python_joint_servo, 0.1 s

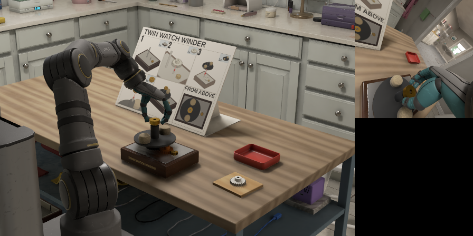R joints -72 31 -45 81 -16 75 93, 472 210 128, 0 1 -100, 55 -84 -1, 33, tips 12 17 105, 20 62 105, 5 62 105. Torso joints 475. Base. Camera -614 -857 732, 69 62 -37, 67 -74 0
arm.servo_j([-1.254, 0.542, -0.780, 1.418, -0.276, 1.303, 1.618])
arm.gripper.move(0.033)
arm.move_thumb(0.012, 0.017, 0.105)
arm.move_index(0.020, 0.062, 0.105)
arm.move_middle(0.005, 0.062, 0.105)
torso.move(0.475)
base.move(0.000, 0.000, 0.000)

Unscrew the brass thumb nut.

arm.servo_j([-1.200, 0.655, -0.785, 1.269, -0.192, 1.476, 1.742])
arm.gripper.move(0.032)
